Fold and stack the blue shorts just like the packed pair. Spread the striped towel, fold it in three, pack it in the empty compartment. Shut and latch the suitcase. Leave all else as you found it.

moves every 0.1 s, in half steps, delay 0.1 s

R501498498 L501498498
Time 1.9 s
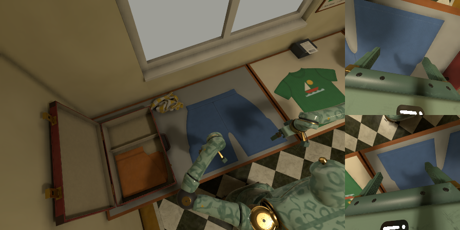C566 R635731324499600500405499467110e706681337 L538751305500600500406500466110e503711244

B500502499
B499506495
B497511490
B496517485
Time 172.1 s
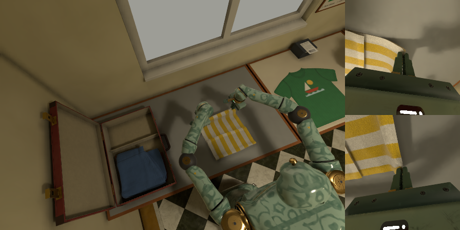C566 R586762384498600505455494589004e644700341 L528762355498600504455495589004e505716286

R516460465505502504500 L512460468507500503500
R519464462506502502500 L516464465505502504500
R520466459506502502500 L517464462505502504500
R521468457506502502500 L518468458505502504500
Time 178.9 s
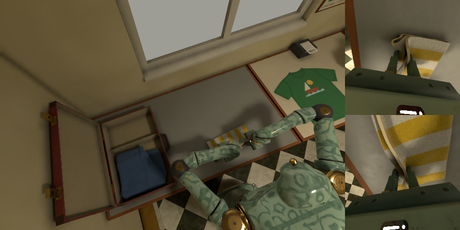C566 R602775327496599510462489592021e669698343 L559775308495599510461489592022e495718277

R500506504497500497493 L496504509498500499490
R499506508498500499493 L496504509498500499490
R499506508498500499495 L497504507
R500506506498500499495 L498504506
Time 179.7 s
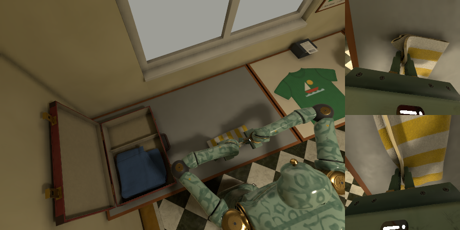C566 R602774328496599510462489592010e669698343 L559775310496599510462490592011e495719277

L497506501499500502495
L497506501500500500495
L497506501498500499495
L496508499
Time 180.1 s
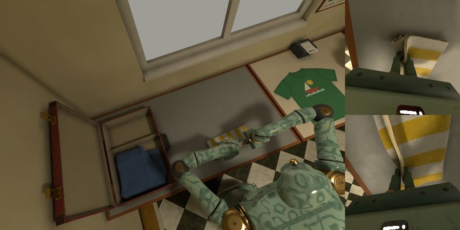C566 R602774328496599510462489592010e669698343 L559775310496599510462489592010e495719277

hold
hold
R498494506 L497494503
R496480509499500497500 L495480509499498502500
R494462515 L490462513499498502500
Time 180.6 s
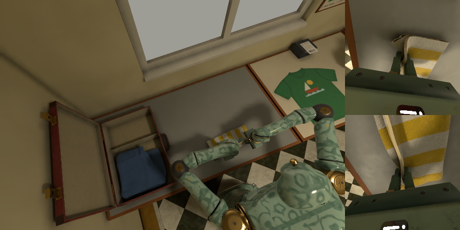C566 R601774328496599510462490592010e669698343 L559774310496599509462490592010e495719277

R493446519 L490446520
R488436525502502501500 L487434527502500501500
R485434533504502501500 L484430535504502501500
R481432538506502502500 L480432540505502504500
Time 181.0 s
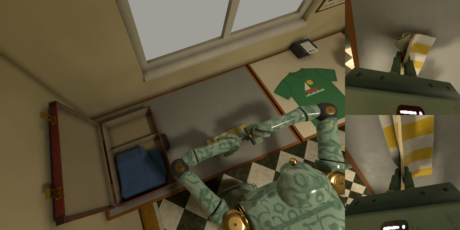C566 R600764332496599509462490592010e670692341 L557764314496599509461490592010e495711277

R480434541506502502500 L479434543505502504500
R479440543507504503500 L477438547507504503500
R476446546511504504500 L473444552511504504500e506484502
R471450547517506506500 L469450557516504508500
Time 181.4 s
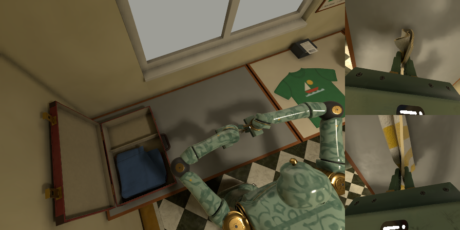C566 R595750341495599513464486592010e669685339 L552750324494599513463486592010e496702277

R468452550520506510500 L466452560520506510500
R465454551519506512500 L463452563522508511500
R463458552520506510500 L461456562522508511500
R460462553522506511500 L458462563522508511500
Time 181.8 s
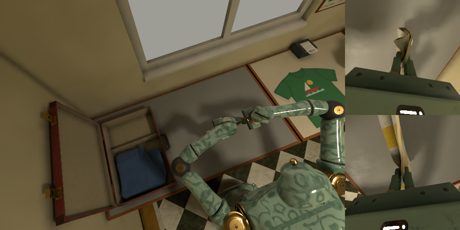C566 R589740352490596525468473591010e666680337 L545740336489596525468473591009e496700277

R461466551522506511500 L456466564522506511500
R461468551522506511500 L455468566522506509500
R458470552524506511500 L457468567525508508500
R456472552526508510500 L455472566527508508500
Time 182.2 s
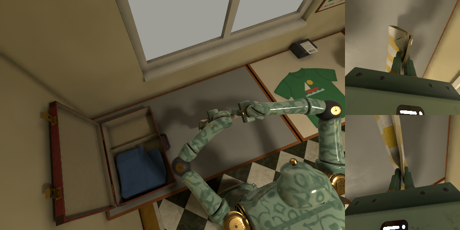C566 R581732363485591539475458587010e660678336 L536732350485591539475458587009e497702278

R456474552526508510500 L453472566526508510500
R455474551524506509500 L452474567526508510500
R455478551524506509500 L454476568527508508500
R455482551524506509500 L452480567527508508500
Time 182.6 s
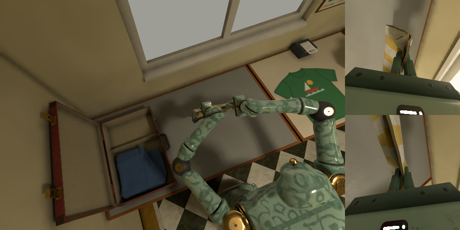C566 R571727375482582555482443580009e652678335 L526727365482582554483443580009e497707279

R453484550524506509500 L452484567525508508500
R455486551525504508500 L452484567526508506500
R454488553525504508500 L452486567528506505500
R452488552525504508500 L453486566528506505500
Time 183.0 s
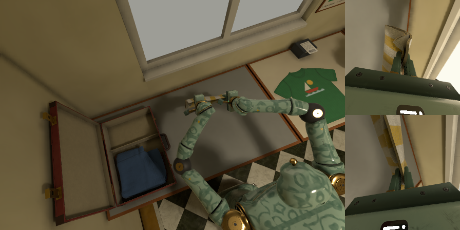C566 R562723386481571568489429570009e642680334 L515723379482571568490430571009e498712280

R453488550526506506500 L453488566526506506500
R457492545524504505500 L455488560524506505500
R460492542521504506500 L460490553522506504500
R468494533518502505500 L471492542518504503500
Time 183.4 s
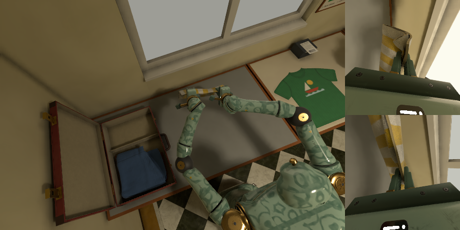C566 R552721397481558579494419558009e631685332 L505721393484558580495419558009e501714283

R476496523512502502500 L478494530514502501500
R489498511 L490496515510502502500
R497498501504500501500
hold
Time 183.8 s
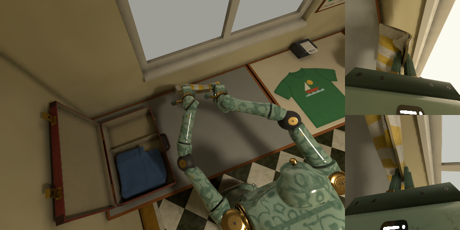C566 R547721403481551584496414551009e624690329 L500720400485550585497414551009e503715284

hold
hold
hold
hold
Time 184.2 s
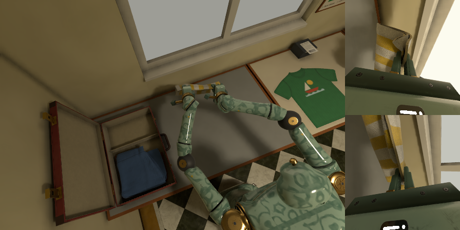C566 R547721402481550584497414550009e624690330 L500720400485550585498414550009e503715284

hold
hold
hold
hold
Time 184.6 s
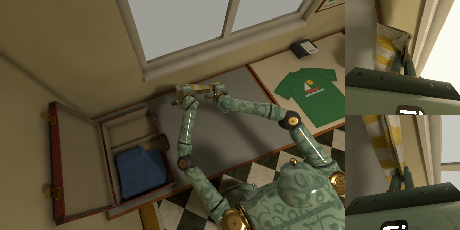C566 R547721402481550584497414550009e624690330 L500720400485550585498414550009e503715284

hold
hold
hold
hold
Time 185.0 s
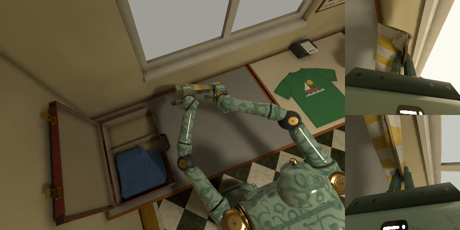C566 R547721402481550584497414550009e624690330 L500720400485550585498414550009e503715284

hold
hold
hold
hold
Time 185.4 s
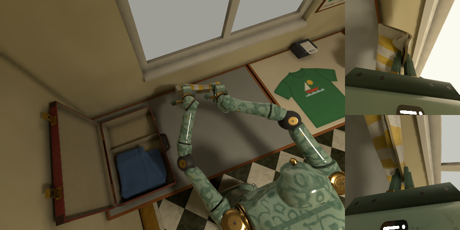C566 R547721402481550584497414550009e624690330 L500720400485550585498414550009e503715284

hold
hold
hold
hold
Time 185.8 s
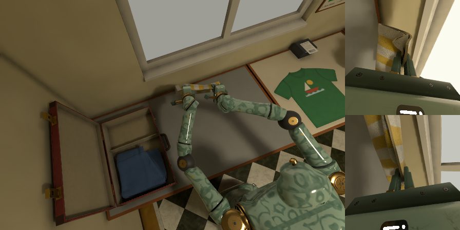C566 R547721402481550584497414550009e624690330 L500720400485550585498414550009e503715284

hold
hold
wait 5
B502503502
B503506505
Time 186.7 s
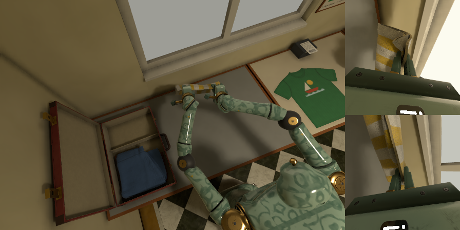C566 R547721402481550584497414550009e624690330 L500720400485550585498414550009e503715284

B505509507
B506512509
B508514511
B509517513
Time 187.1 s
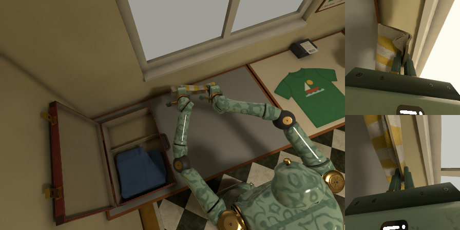C566 R538721401479550584496414550009e618690330 L491720397483550585497414550009e498715282

B510519515
B511521517
B512523519
B513525520
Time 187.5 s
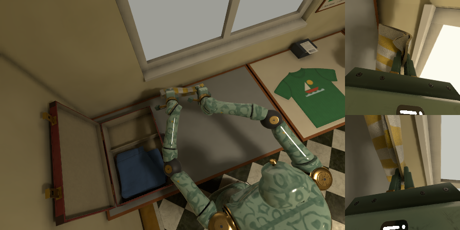C566 R519721398475550583493414550009e604690331 L473720392479550584494414550009e486715278

B514526520
B514527521
B514528522
B515529523
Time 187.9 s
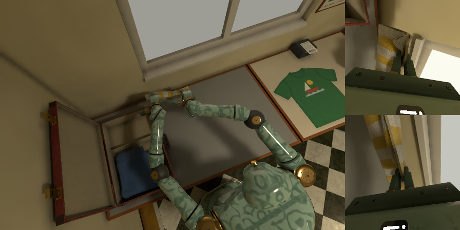C566 R496721393470550581490414550009e584690331 L450720384474550583492414550009e470715271

R501498498503500499500 B515529523
B515529522
B515528522
R501496498 B514527521
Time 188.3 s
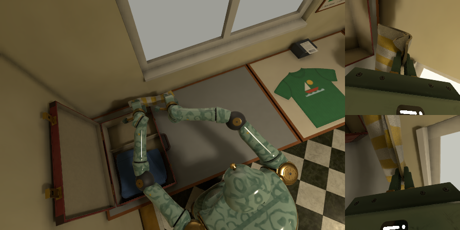C566 R470721386465550580487413548009e563690330 L425720374468550581488413549009e452715262

B513526520
B513525519
B512523518
B511520517
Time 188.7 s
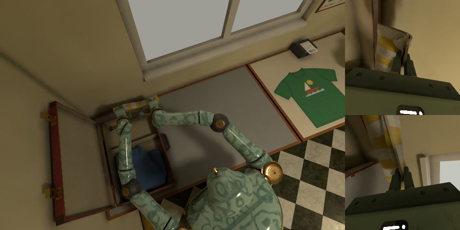C566 R447721378460549577484413547009e543690327 L403720363464550579485413548009e437715253

B510518515
B509516513
B507514511
B506511509
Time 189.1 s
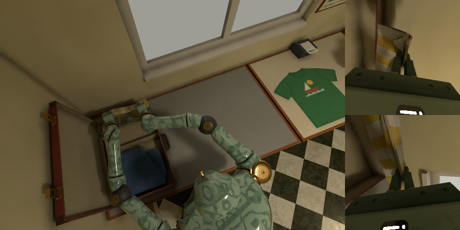C566 R432721371457549576482413547009e529690325 L388720355460550577483413547009e426715246

B505508506
B503505504
hold
hold
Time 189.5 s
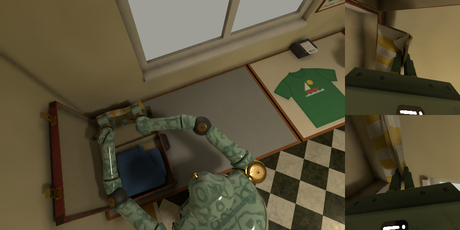C566 R426721369456549575481413546009e522690323 L382721351459550576483413547009e421715243

hold
hold
hold
hold
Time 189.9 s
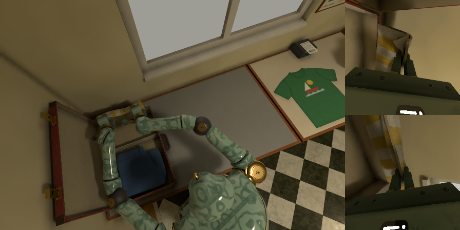C566 R426721369456549575482413546009e522690323 L383720351459550576483413547009e421715242

hold
hold
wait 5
R501506498 L503506500
R503516500498500499500 L503516500498500499500
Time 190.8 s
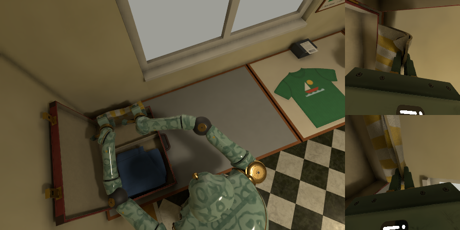C566 R426721369456549575482413546009e522690323 L383720351459550576483413547009e421715242

R503528500496500499500 L502530501497500497500
R504536501494500498500 L502538504495500496500
R504542501494498498500 L503546503493500496500
R503548500493498496500 L502548501493500496500
